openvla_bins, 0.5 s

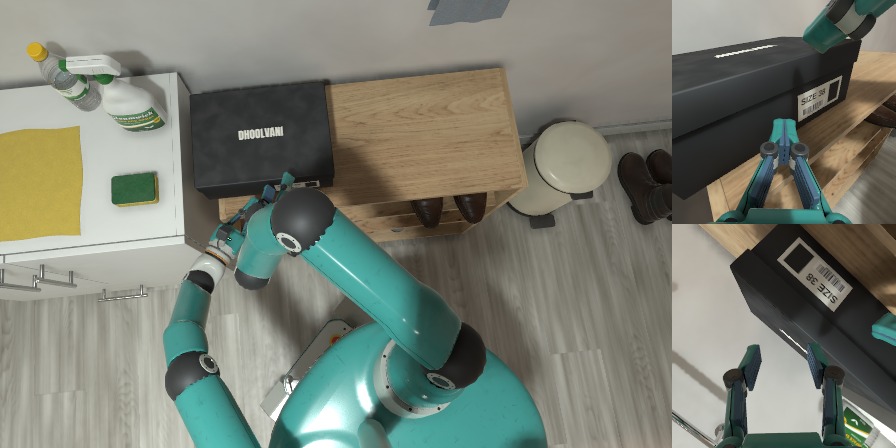R -128 -85 1087, 13 -76 63, -71 38 60, 54. L -202 -48 1190, 48 -80 35, 85 52 2, 0. Camera 1211, 0 -21 -98

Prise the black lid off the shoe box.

116 131 145 147 175 75 144 128 128 128 128 128 128 0
